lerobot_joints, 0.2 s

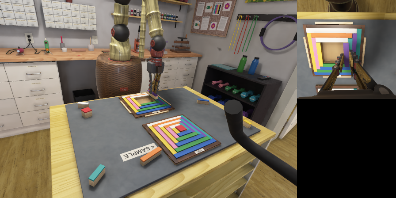R joints -17 4 43 107 1 26 4, 437 129 950, -2 0 -100, -22 98 1, 18. Torso joints 309. Base. Camera 1253 -233 1322, -83 34 -44, 34 94 9
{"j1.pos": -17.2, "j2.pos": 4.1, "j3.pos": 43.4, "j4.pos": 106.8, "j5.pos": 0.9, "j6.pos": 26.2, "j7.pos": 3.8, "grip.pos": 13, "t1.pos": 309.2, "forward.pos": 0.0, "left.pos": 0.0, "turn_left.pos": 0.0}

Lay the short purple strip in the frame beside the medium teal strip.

{"j1.pos": -16.9, "j2.pos": 4.4, "j3.pos": 43.3, "j4.pos": 106.6, "j5.pos": 0.0, "j6.pos": 26.4, "j7.pos": 6.9, "grip.pos": 9, "t1.pos": 309.3, "forward.pos": 0.0, "left.pos": 0.1, "turn_left.pos": 0.0}
